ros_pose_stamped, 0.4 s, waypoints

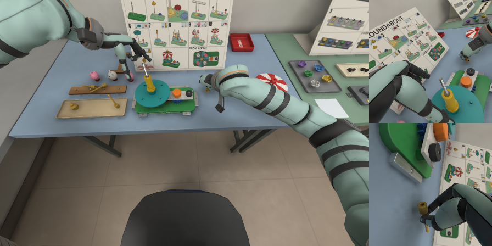R 604 -97 28, 46 -33 -83, 58 81 0, 0, tips 13 33 104, 13 47 105, 6 37 54. L 552 147 163, -20 -35 -92, -88 48 0, 59, tips 12 11 103, 13 -86 105, 5 -37 63. Base. Head 1 46. Camera 213 2 440, 47 1 -88, 2 -100 0
right_pose: {position: {x: 0.6037, y: -0.0966, z: 0.0276}, orientation: {x: 0.293, y: 0.910, z: -0.089, w: 0.280}}
right_gripper: {position: 0.0000}
right_thumb: {thumb_x: 0.0127, thumb_y: 0.0328, thumb_z: 0.1039}
right_index: {index_x: 0.0135, index_y: 0.0471, index_z: 0.1052}
right_middle: {middle_x: 0.0056, middle_y: 0.0373, middle_z: 0.0537}
left_pose: {position: {x: 0.5521, y: 0.1469, z: 0.1629}, orientation: {x: 0.498, y: -0.843, z: 0.102, w: 0.176}}
left_gripper: {position: 0.0593}
left_thumb: {thumb_x: 0.0124, thumb_y: 0.0107, thumb_z: 0.1031}
left_index: {index_x: 0.0132, index_y: -0.0858, index_z: 0.1049}
left_middle: {middle_x: 0.0052, middle_y: -0.0366, middle_z: 0.0627}
base: {forward: 0.0000, left: 0.0000, turn_left: 0.000}
head: {pan: 0.017, tilt: 0.803}

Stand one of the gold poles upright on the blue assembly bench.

right_pose: {position: {x: 0.5999, y: -0.1011, z: 0.0126}, orientation: {x: 0.320, y: 0.901, z: -0.098, w: 0.277}}
right_thumb: {thumb_x: 0.0137, thumb_y: 0.0358, thumb_z: 0.1029}
right_index: {index_x: 0.0145, index_y: 0.0430, index_z: 0.1041}
right_middle: {middle_x: 0.0056, middle_y: 0.0369, middle_z: 0.0552}
left_pose: {position: {x: 0.5521, y: 0.1470, z: 0.1628}, orientation: {x: 0.498, y: -0.843, z: 0.102, w: 0.176}}
left_gripper: {position: 0.0597}
left_thumb: {thumb_x: 0.0123, thumb_y: 0.0104, thumb_z: 0.1037}
left_index: {index_x: 0.0132, index_y: -0.0890, index_z: 0.1036}
left_middle: {middle_x: 0.0050, middle_y: -0.0363, middle_z: 0.0632}
base: {forward: 0.0000, left: -0.0001, turn_left: 0.000}
